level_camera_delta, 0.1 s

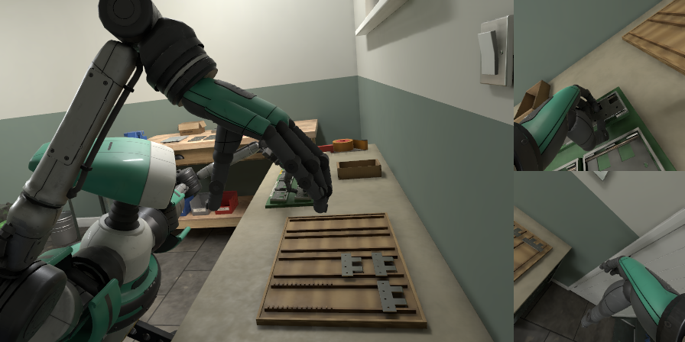R -7 130 386, -1 100 0, 98 1 -17, 96, tips 15 -12 123, 21 106 124, 4 106 125, -13 107 122, -28 104 102. L 106 429 1275, 2 99 -12, -98 4 19, 9, tips 18 -30 107, 18 -62 107, 7 -45 64, -10 -42 58, -22 -41 52. Base. Camera 1304, -3 25 97, 99 13 0

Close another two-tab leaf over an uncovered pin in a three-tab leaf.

R500500500 L500500500500500500502t500502500i500498500m500500500r500500500l500500500 B500500500
